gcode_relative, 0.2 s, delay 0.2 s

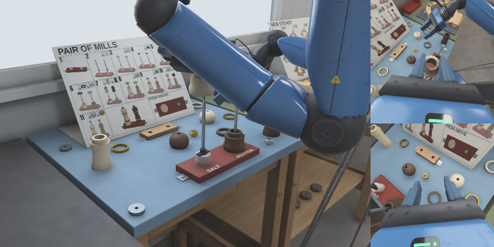R 529 -60 105, 49 51 -71, 72 -69 0, 57. L 395 147 249, 29 -77 -57, -93 -36 0, 35. Base. Camera -141 687 422, 68 -63 -38, -67 -74 0

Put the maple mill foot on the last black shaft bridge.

T2 G91 G1 X0.0 Y0.0 Z0.0 A0.0 B0.0 C0.0 S0.0
